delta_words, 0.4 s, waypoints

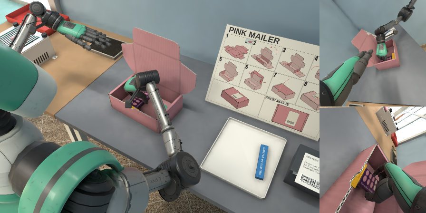R -121 766 787, 20 94 26, -80 0 60, 35, tips 15 12 124, 15 80 125, 6 45 63, -10 43 56, -22 42 51. L -314 603 876, 24 97 -6, -95 25 21, 29, tips 56 -104 74, 27 -143 97, 4 -154 102, -18 -145 97, -40 -124 85. Base. Camera 783, -4 72 69, 100 5 0

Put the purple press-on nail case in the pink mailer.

R down 2 tipaway 0 open 3t499497500i500503500m500500500r500499500l501500500 L right 0 close 1t500500500i500500500m500501501r500500500l500499499
